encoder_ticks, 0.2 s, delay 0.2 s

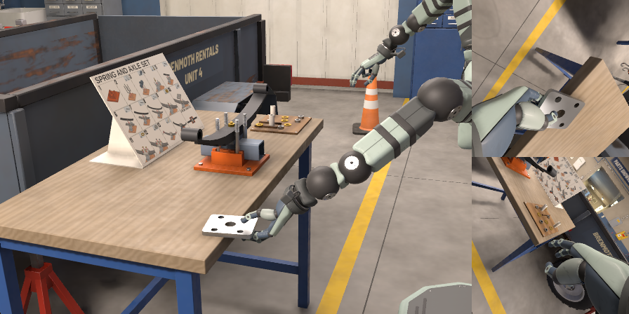R joints 167 14 -40 118 -30 -18 -41, 438 -376 920, 1 -1 -100, 97 26 0, 35, tips 16 52 96, 37 97 97, 4 100 104, -8 35 50. L joints 138 62 -13 70 -16 -17 123, 564 621 830, 100 0 -3, 3 0 100, 29, tips 12 -43 100, 10 -88 104, 2 -80 105, -11 -80 102. Torso joints 580. Base. Camera 163 1691 1388, 34 -88 -34, -94 -35 -3
3951,2206,1595,3391,1709,1842,1579,35,16,52,96,37,97,97,4,100,104,-8,35,50,3623,2758,1900,2850,1862,1853,3447,29,12,-43,100,10,-88,104,2,-80,105,-11,-80,102,580,0,0,2048

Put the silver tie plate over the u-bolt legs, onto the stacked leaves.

3951,2206,1595,3391,1709,1842,1579,34,16,51,95,37,97,97,4,100,104,-8,35,50,3607,2747,1924,2865,1899,1915,3482,28,12,-43,100,9,-90,103,3,-80,106,-11,-80,102,580,0,0,2048
